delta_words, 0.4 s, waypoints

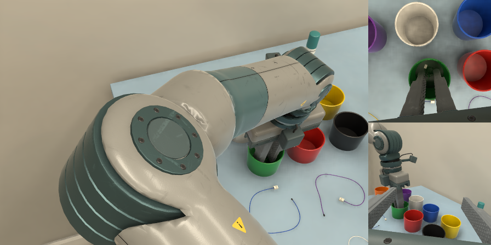R 389 492 461, -89 7 45, 45 3 89, 128. L 153 651 458, -3 98 18, 94 -3 33, 16. Camera 681, -1 77 64, 100 1 0

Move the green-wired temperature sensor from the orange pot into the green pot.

R right 0 tipaway 0 L right 1 up 66 near 4 tipaway 11 tipleft 2
